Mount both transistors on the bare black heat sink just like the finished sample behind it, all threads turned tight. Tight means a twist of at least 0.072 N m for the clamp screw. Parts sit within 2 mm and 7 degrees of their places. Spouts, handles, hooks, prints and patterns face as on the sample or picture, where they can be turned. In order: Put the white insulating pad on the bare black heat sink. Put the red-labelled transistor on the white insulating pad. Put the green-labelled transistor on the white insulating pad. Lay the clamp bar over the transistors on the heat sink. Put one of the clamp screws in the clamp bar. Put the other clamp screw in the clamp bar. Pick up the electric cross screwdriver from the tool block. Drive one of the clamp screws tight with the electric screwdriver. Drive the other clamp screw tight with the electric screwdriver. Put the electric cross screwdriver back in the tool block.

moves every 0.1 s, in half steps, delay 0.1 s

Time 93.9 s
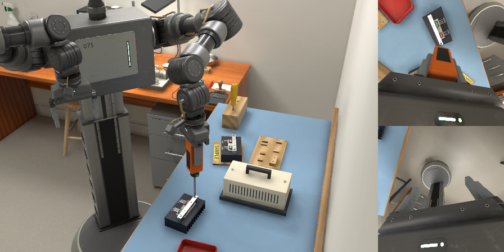C531 R411655518500600500410500457110e360579485 L503679498501600499458501591042e525586551

hold
hold
hold
hold
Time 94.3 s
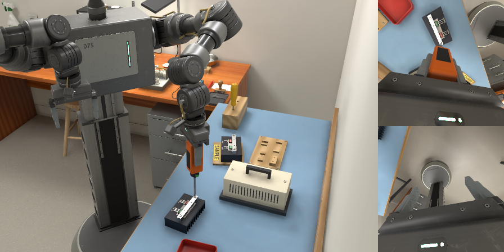C531 R411656518500600500410500457110e360579485 L503679497501600500459500591042e525586551

L500506500499502502500
hold
hold
hold
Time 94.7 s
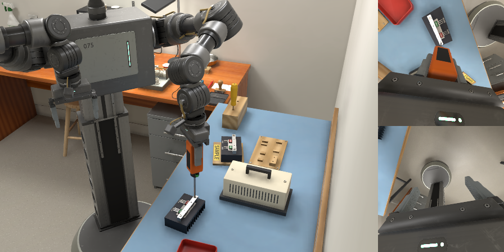C531 R411655518500600500410500457110e360579485 L503679497500600500459501591042e525586551

L500506500500502500500
hold
hold
hold
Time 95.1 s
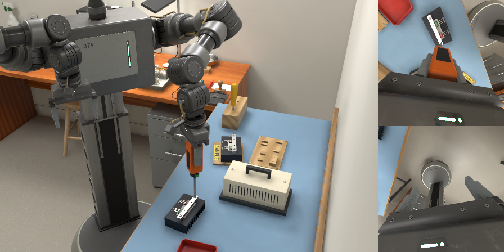C531 R411655518500600500410500457110e360579485 L503679497501600500460501592042e525586551

L500506500
hold
L500504500500502500500
hold
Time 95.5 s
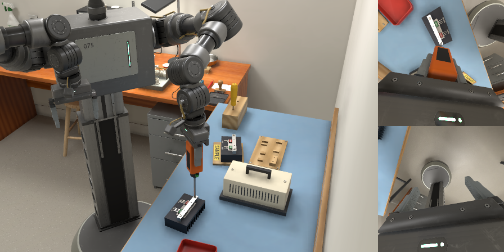C531 R411656518500600500410500457110e360579485 L503679497501600500460501592042e525587551

hold
hold
L500504500499502502500
hold
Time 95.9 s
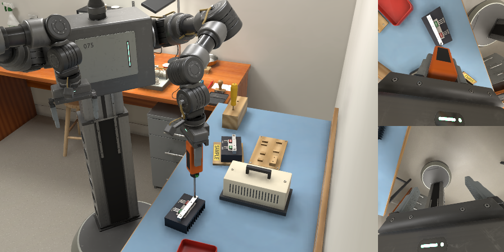C531 R411655518500600500410500457110e360579485 L503679497501600500461501592042e525586551

hold
hold
hold
L500498500500500500500
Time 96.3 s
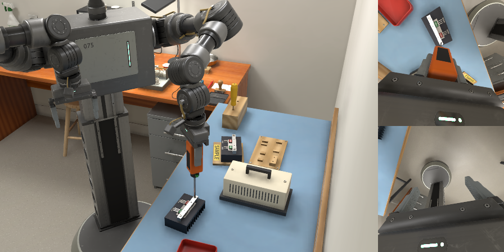C531 R411655518500600500410500457110e360579485 L503679497501600499461501592042e525586551

hold
hold
hold
hold
L500488500
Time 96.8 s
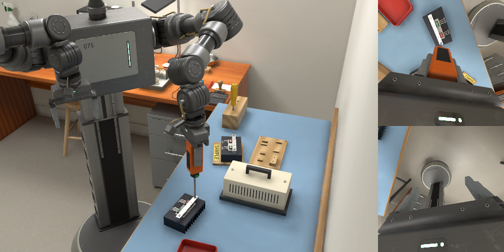C531 R411656517500600500410500457110e360579485 L503679497501600499461501592042e525586551

L500474500
L500456500
L499444502
L498434503
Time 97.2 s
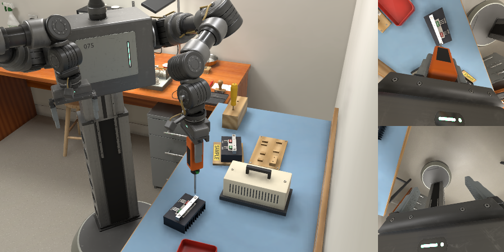C531 R411656517500600500410500457110e360579485 L503674497500600500461501592042e525584552

L499430502
L500440500
L500458500
L499478502
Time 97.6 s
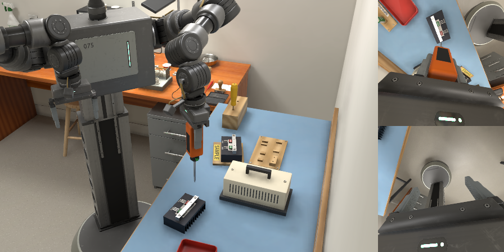C531 R411656518500600500410500457110e360579485 L503662497500600499461501592042e523577555

hold
hold
L500498500
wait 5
B500500503
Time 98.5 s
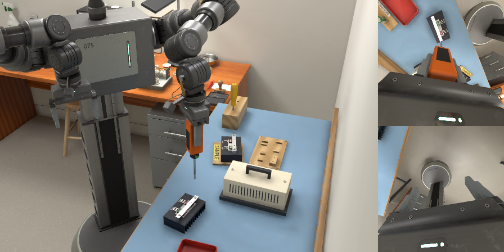C531 R411656517500600500410500457110e360579485 L503661497500600499461501592042e523575555

B500500512
B500500525
L505500504 B500500538
B500500549
